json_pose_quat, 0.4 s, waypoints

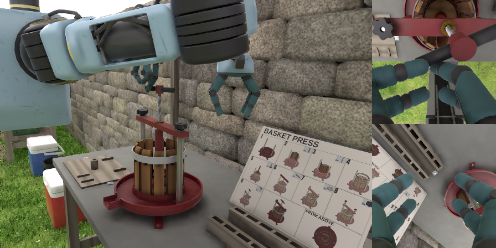R 444 -286 381, 0 0 -100, -80 61 0, 48, tips 18 -32 131, 19 32 131, -19 32 131, -19 -32 131. L 394 65 403, 0 0 -100, 0 -100 0, 0, tips 1 2 133, 19 -13 106, -19 -13 105, -19 13 106. Base. Camera -33 -768 493, 56 80 -22, 82 -57 3
{"right": {"position": [0.444, -0.286, 0.381], "rotation": [0.001, -0.444, 0.896, -0.001], "gripper": 0.048, "thumb": [0.018, -0.032, 0.131], "index": [0.019, 0.032, 0.131], "middle": [-0.019, 0.032, 0.131], "ring": [-0.019, -0.032, 0.131]}, "left": {"position": [0.394, 0.065, 0.403], "rotation": [0.002, 1.000, -0.002, 0.001], "gripper": 0.000, "thumb": [0.001, 0.002, 0.133], "index": [0.019, -0.013, 0.106], "middle": [-0.019, -0.013, 0.105], "ring": [-0.019, 0.013, 0.106]}, "base": [0.000, 0.000, 0.000]}

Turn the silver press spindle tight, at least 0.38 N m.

{"right": {"position": [0.445, -0.286, 0.380], "rotation": [0.000, -0.444, 0.896, -0.001], "thumb": [0.019, -0.032, 0.131], "index": [0.019, 0.032, 0.130]}, "left": {"position": [0.463, 0.051, 0.401], "rotation": [-0.001, 1.000, -0.001, 0.000], "thumb": [0.001, -0.003, 0.132]}}
